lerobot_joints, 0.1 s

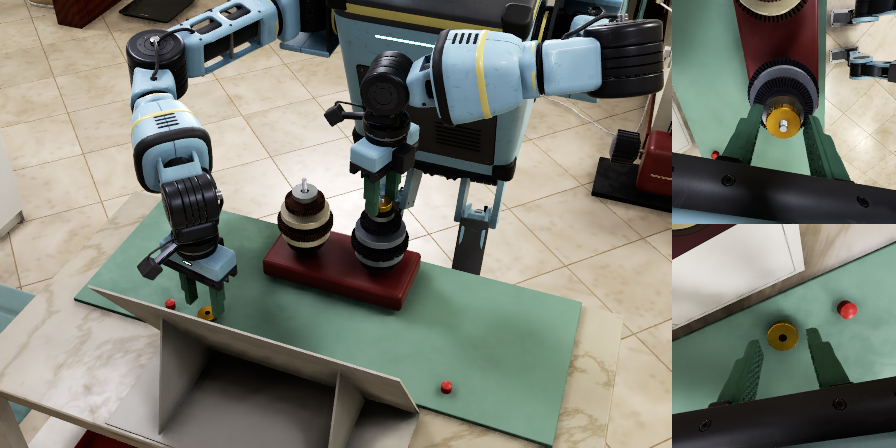R joints 109 31 -99 75 -89 80 -126, 587 -215 908, 0 -1 -100, -18 -98 1, 44. L joints 138 16 -106 107 -67 75 155, 406 17 1049, 0 -1 -100, -95 32 0, 41. Torso joints 449. Camera 1331 299 1819, -71 -28 -65, -36 93 0
{"right_j1.pos": 109.4, "right_j2.pos": 31.4, "right_j3.pos": -99.0, "right_j4.pos": 75.0, "right_j5.pos": -89.5, "right_j6.pos": 80.5, "right_j7.pos": -125.9, "right_grip.pos": 40, "left_j1.pos": 137.9, "left_j2.pos": 15.9, "left_j3.pos": -106.3, "left_j4.pos": 106.5, "left_j5.pos": -67.3, "left_j6.pos": 74.8, "left_j7.pos": 155.5, "left_grip.pos": 37, "t1.pos": 449.0}

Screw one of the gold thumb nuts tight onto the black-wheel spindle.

{"right_j1.pos": 109.4, "right_j2.pos": 31.4, "right_j3.pos": -99.0, "right_j4.pos": 75.1, "right_j5.pos": -89.5, "right_j6.pos": 80.5, "right_j7.pos": -125.9, "right_grip.pos": 40, "left_j1.pos": 137.9, "left_j2.pos": 15.8, "left_j3.pos": -106.3, "left_j4.pos": 106.5, "left_j5.pos": -67.3, "left_j6.pos": 74.8, "left_j7.pos": 155.5, "left_grip.pos": 19, "t1.pos": 449.0}
